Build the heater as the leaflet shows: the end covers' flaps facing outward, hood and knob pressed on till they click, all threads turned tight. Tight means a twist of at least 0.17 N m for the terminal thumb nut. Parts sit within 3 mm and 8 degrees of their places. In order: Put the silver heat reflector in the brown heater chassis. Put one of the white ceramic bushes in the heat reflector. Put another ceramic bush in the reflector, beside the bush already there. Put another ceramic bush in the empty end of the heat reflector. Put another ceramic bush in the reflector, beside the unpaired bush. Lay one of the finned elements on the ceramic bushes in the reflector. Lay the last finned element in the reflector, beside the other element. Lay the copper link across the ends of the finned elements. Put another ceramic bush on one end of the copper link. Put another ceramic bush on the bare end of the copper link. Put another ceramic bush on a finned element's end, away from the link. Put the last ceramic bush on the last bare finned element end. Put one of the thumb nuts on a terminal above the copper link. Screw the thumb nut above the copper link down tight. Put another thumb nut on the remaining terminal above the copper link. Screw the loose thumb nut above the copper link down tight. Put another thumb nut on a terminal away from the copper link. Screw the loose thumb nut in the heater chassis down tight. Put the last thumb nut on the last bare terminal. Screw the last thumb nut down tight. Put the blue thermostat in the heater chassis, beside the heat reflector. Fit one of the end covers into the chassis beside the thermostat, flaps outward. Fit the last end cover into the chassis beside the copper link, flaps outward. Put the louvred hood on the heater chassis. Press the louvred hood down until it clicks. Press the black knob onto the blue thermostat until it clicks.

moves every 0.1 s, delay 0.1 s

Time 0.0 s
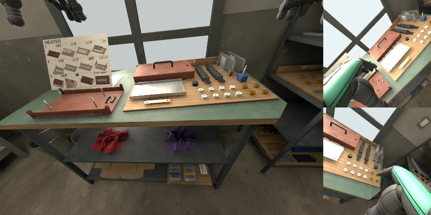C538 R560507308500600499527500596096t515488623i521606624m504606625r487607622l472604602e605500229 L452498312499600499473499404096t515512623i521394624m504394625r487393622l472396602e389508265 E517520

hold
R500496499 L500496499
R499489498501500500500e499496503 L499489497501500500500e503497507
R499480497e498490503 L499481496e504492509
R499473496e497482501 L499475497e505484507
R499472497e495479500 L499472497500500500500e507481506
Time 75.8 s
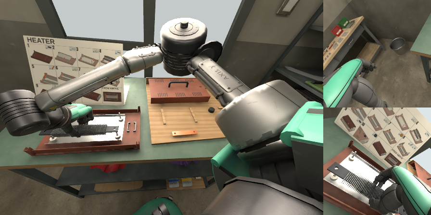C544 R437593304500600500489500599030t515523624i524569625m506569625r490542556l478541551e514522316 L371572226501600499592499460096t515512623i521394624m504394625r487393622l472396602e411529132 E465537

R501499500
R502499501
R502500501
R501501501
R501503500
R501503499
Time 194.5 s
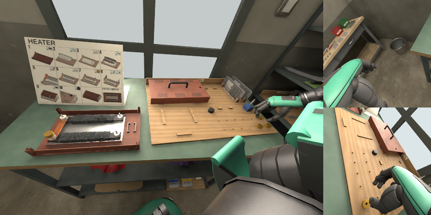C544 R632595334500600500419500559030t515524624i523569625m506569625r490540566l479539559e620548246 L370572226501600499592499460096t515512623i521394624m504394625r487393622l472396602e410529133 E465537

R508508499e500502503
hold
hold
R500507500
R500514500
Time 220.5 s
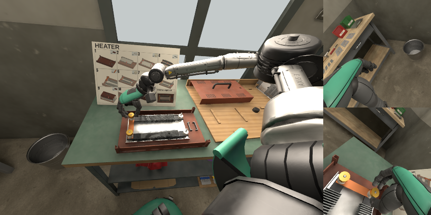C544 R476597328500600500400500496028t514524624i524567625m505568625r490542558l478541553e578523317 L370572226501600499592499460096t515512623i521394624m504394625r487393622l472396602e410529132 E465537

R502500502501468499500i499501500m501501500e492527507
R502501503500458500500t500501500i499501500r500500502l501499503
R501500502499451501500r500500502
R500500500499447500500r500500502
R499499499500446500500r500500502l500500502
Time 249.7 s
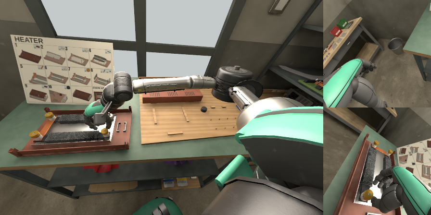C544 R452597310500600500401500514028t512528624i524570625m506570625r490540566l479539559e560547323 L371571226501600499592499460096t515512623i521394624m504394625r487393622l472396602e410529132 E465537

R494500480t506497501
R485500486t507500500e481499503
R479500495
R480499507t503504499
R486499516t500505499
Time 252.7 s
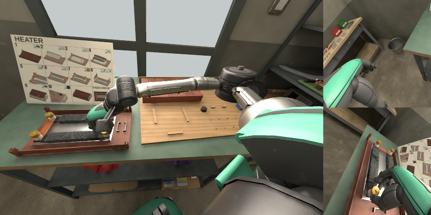C544 R456598306500600500402500519015t515532624i524562624m506563625r490540560l479540554e563546323 L371571226501600499592499460096t515512623i521394624m504394625r487393622l472396602e410529132 E465537

R498500501500519500500
R499500501500519500500
R499500501501519500500t505532486i497488496m499485493r499501499l500501499
R499500501501519500500
R499500501500519500500
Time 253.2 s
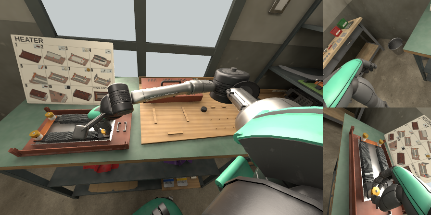C544 R455598306500600499412500547015t513532624i524561624m506563625r490541557l479540552e558548323 L371571226501600499592499460096t515512623i521394624m504394625r487393622l472396602e410529132 E465537

R499500502500519500500t506532486i498487495r500501499l500501499
R499500502500519500500
R500500502500519500500
R500500502500519499500
R500500501501520499500
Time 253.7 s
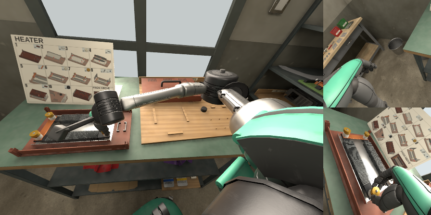C544 R455598306500600499435500576015t513532624i524561625m506563625r490542556l478542551e551550323 L371571226501600499592499460096t515512623i521394624m504394625r487393622l472396602e410529132 E465537

R500500501501520500500
R500500501500519500500
R500500502500519500500e481497499
R500500502500519499500t508532486r500501500e480491500
R500500501500519499500e480488500
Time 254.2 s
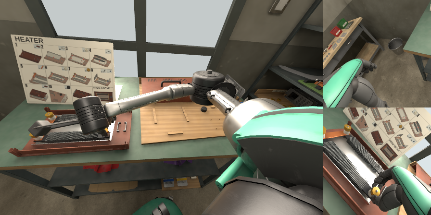C544 R455598306500600499464500593015t512532624i524560624m506563625r490542556l478542551e542552323 L371571226501600499592499460096t515512623i521394624m504394625r487393622l472396602e410529132 E465537

R500500501500514500500
hold
Rt510532485m499484492
hold
Rt510529488i498489496m499485493
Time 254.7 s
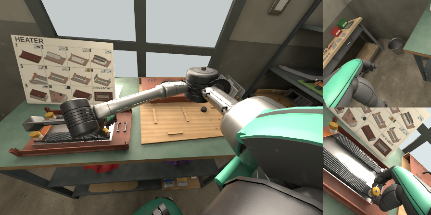C544 R455598306500600499479500598014t511532624i524560624m506563625r490543556l478542551e536549323 L371572226501600499592499460096t515512623i521394624m504394625r487393622l472396602e410529132 E465537

R500499501t504514496i499495498m500494498e500495501
R500498502t499500500i499500500m501501501e499491501
Rt499499500i499501500m501502501e499490501
R500498501t500499500i500502500m501503500
Rt501499500i500502500m500503500e499493501
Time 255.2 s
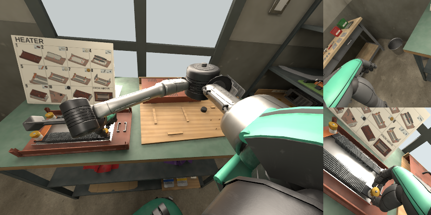C544 R455598306500600500479500598019t510529624i524562625m506564625r490543556l478542551e536546323 L371572226501600499592499460096t515512623i521394624m504394625r487393622l472396602e410529132 E465537

Rt501498499i500504500m500504500
Rt502494499i500507500m500505500r500498503l500498504
Rt504494500i500506501m500503500r500499503l500499503
Rt503497501r500498507l501498506
Rr500500504
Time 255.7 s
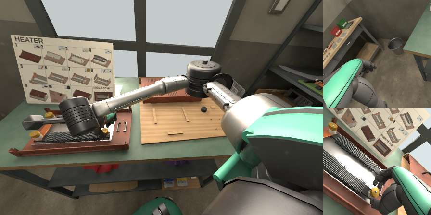C544 R455597306500600500479500598031t514523624i524569625m506570625r490542559l478540554e536544323 L371571226501600499592499460096t515512623i521394624m504394625r487393622l472396602e410529132 E465537

R501499500500488499500r500500504l500500503
R502499499500471499500r500500502l500500502
R502499500500461500500r500500502l500500502
R501499500500458500500
R501499500500458500500r500499501
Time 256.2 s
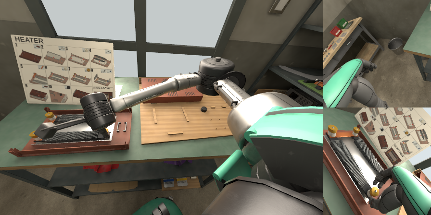C544 R455597306501600500441501581031t514523625i524569626m506570625r490541564l478539559e545542325 L371571226501600499592499460096t515512623i521394624m504394625r487393622l472396602e410529132 E465537

R500500500500458501500m501500500r500499501
R500500500499458501500
R500499500499458501500t501502500i500498500r500500501
R500499501500470501500t501507500i500493500m500494500
R500500501500486501500t500512500i500489500m500489500
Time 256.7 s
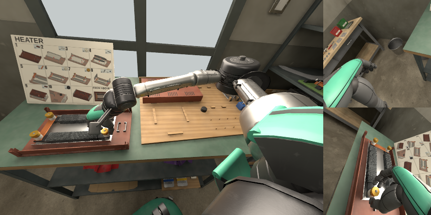C544 R456597306501600501402501520030t515524625i524569626m507570625r490540566l478539559e560539324 L371571226501600499592499460096t515512623i521394624m504394625r487393622l472396602e410529132 E465537

R500501500t500507498i499497499m500497499
R500501500t501517494i498492497m499493497r500500498l501500498
Rt504529488i497487495m499489494r500500497
Rt504533486i498484494m499486494l501500497
Ri498484494r500500497
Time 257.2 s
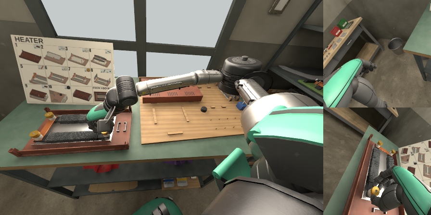C544 R456598306501600500401501513016t515531624i523563625m506563624r490540564l479539557e562539324 L371571226501600499592499460096t515512623i521394624m504394625r487393622l472396602e410529132 E465537

Ri498483494m499486494r500500497l500500498
Rt505532486l500500498
R500500500500506500500r500500497l500500498
R500500500500513500500t505528489i497486495m500489496l500501498
R499500500500517500500t505522492i497489496m501492497r500501497l500501498
R499500500500519500500t506525490i497488496m500490496r500501497l500501498
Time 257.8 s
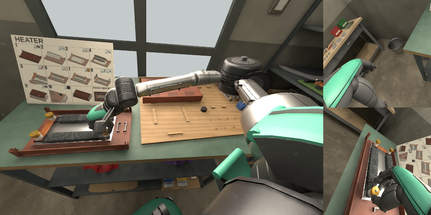C544 R456598306501600500402500522015t513532624i524562625m505562624r490540560l479540554e561540324 L371571226501600499592499460096t515512623i521394624m504394625r487393622l472396602e410529132 E465537

R499500501500519500500t507529488i498486495m500488494l500501498
R500500501500519500500t507532486i498485494m499485493r499501498
R500500502500519500500l500501499
R500500502500519500500r499501499
R500500502501519500500t508532486i497487495r500502499e484499501
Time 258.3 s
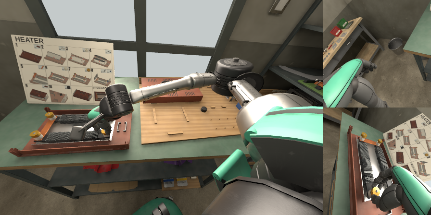C544 R455598306500600500415500553014t513532624i524560624m506564624r490542556l478541551e557541324 L371571226501600499592499460096t515512623i521394624m504394625r487393622l472396602e410529132 E465537

R501500502501519499500
R501500502500519499500
R501500502500520500500
R501500502500516500500
R502500502500511499500
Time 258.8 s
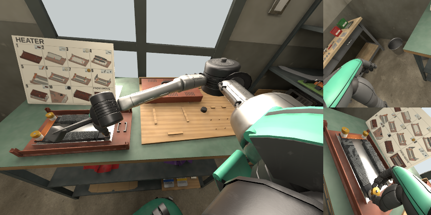C544 R455598306500600500437500578014t512532624i524559624m506564625r490543556l478542551e548542325 L371572226501600499592499460096t515512623i521394624m504394625r487393622l472396602e410529132 E465537

R502500502500508499500t511532485m499483492
R501500500500500500500
hold
hold
hold
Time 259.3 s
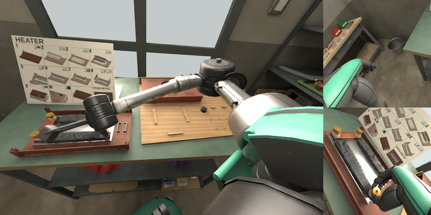C544 R455598305500600500444500583014t512533623i524559624m505564625r490543556l478542551e546543325 L371572226501600499592499460096t515512623i521394624m504394625r487393622l472396602e410529132 E465537

hold
Rt510530487i497488495
R501499501t505515495i499494498m500492497
Rt499500500i501500500m500499500
R501498501t500499500i500501500m500501500
Rt500499500i500502500m500501500
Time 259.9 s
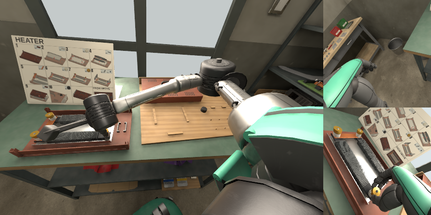C544 R455598306500600500443500582016t512531624i525560625m505565625r490543556l478542551e546543325 L371572226501600499592499460096t515512623i521394624m504394625r487393622l472396602e410529132 E465537

R500498500t501499500i499502500m500502500
Rt500498500i500503500m500503500
Rt501493500i500507500m500506500r500499502l500500502
Rt502493500i500507500m501504500r500498506l500499504
Rt502496500m501501500r500498504l501497505
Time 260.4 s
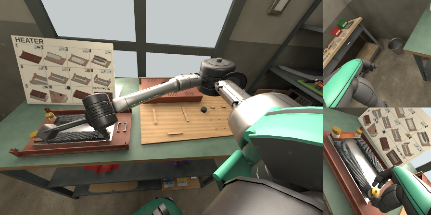C544 R455597306500600500444500583027t513526624i524566625m505570625r490543557l478542552e546543325 L370572226501600499592499460096t515512623i521394624m504394625r487393622l472396602e410529132 E465537

R501500500500497500500r500498507l501498505
R501500501500484500500l500500503
R502500502500471500500r500499505l500500503
R502500502500463500500r500500502
R501500501500461500500l501499502
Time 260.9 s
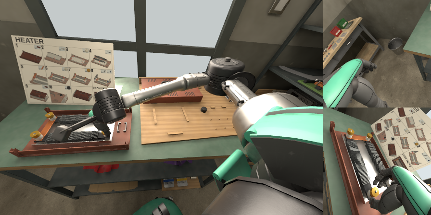C544 R455598306501600500423501564031t514524624i524570625m506570625r490540565l478540558e552542325 L371572226501600499592499460096t515512623i521394624m504394625r487393622l472396602e410529132 E465537

R500500500500461500500r500500501
R500500500499464501500t501502500i500499500m500498500
R500500500499477501500t501507500i500493500m500492500
Rt501511500i500490500m500489500
R500501500t500507500i500492500m500493500
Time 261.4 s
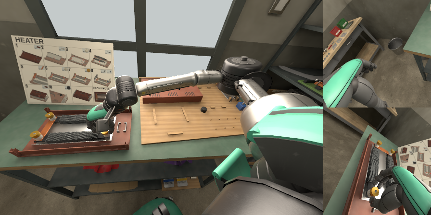C544 R455598306501600500401501514024t515527624i524566625m506566625r490540566l479539560e562540323 L370572226501600499592499460096t515512623i521394624m504394625r487393622l472396602e410529132 E465537

Rt500506498i499499499m500498498r500500499l500500499
Rt502518493i498495497m499492495r500500497l500500498
Rt503530487i497489496m499487493l501500497
Rt502523491i499492497m499489495r500500497
Rt502521492m500490496r500500497l501501497
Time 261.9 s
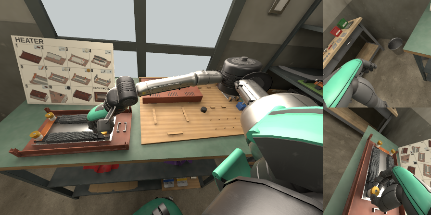C544 R456598306500600500401500514015t515532623i523563624m506563624r490540564l479539557e562540324 L370572226501600499592499460096t515512623i521394624m504394625r487393622l472396602e410529132 E465537

R499500500500501500500t503525490i498489496m500488495r500500497
R499500500500507500500t503528488i498488496m500486494r500500497l500500498
R499500500500514500500r500500497l500500498
R499500500500518500500t504530487i498486496m499484494l500500498
R499500500500519500500r500501497l500501498
R499500501501519500500
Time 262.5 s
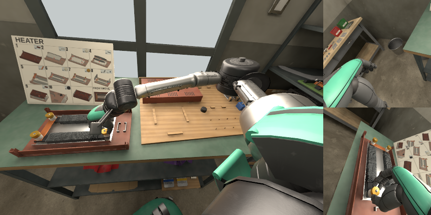C544 R455598306500600499405501530015t513532623i524562624m506563624r490540559l479540553e560541324 L370572226501600499592499460096t515512623i521394624m504394625r487393622l472396602e410529132 E465537

R500500501501519500500
R500500502500520500500t510531486m500484492r499501499l500501499e487500502
R500500502500519500500
R500500502500515500500
R500500501500510500500t514531486r500501499l500501499
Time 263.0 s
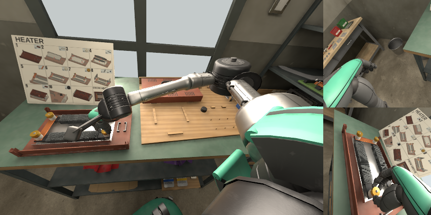C544 R455598306500600500420500560014t508533623i524561624m505562625r490541557l478541552e555541325 L371572226501600499592499460096t515512623i521394624m504394625r487393622l472396602e410529132 E465537

R500500501500507499500
R500500501500506499500
R500500501500507500500
R500500501500507500500t516531487i497487495r500501500
R500500501500507500500
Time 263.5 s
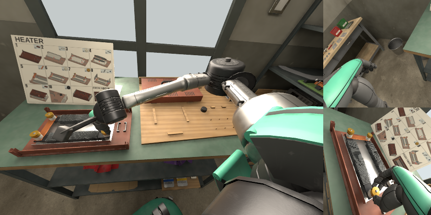C544 R455598306500600500429500570013t508533623i524560624m505562625r490542556l478542551e552542325 L371572226501600499592499460096t515512623i521394624m504394625r487393622l472396602e410529132 E465537

R500500501500507499500
R500500501500507499500t516532486
R500500501500507500500
R500500500500507500500t517531486m500485493
R500500499500508500500
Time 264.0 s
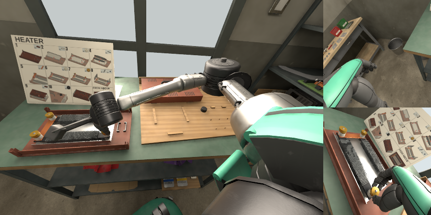C544 R455598306500600500436501577013t509532623i524561624m505561624r490543556l478542551e549542325 L371572226501600499592499460096t515512623i521394624m504394625r487393622l472396602e410529132 E465537

R498500499500511500500i497485494m500489495
R498500499500515500500
R498500499500514500500t517530487m500490496
R498500499500510500500
R498500499500507500500
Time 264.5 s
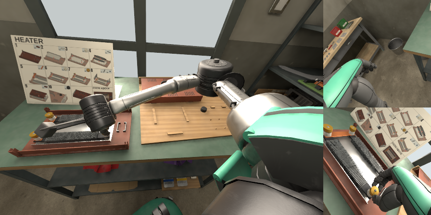C544 R456598306500600500454501589012t510533623i525562625m505559624r490543556l478542551e543543324 L370571226501600499592499460096t515512623i521394624m504394625r487393622l472396602e410529132 E465537

R500500500500499500500t518529487m500491496
R499500500500497500500t519529487
R499500500
hold
hold
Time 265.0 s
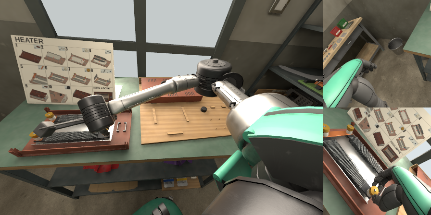C544 R456598306500600500455500589012t512533623i525562625m506559624r490543556l478542551e543543324 L370571226501600499592499460096t515512623i521394624m504394625r487393622l472396602e410529132 E465537

Rt514525490i496485495m499492497
R498499500t507511497i498494498m500497499
R498498500t500499500i500501500m500501500
hold
R499498499t501499500i500502500m500502500
Rt502499500i500502500m500503500
Rt502496500i500505500m500505500
Rt504493500i500507500m500509500r500498504l500499501
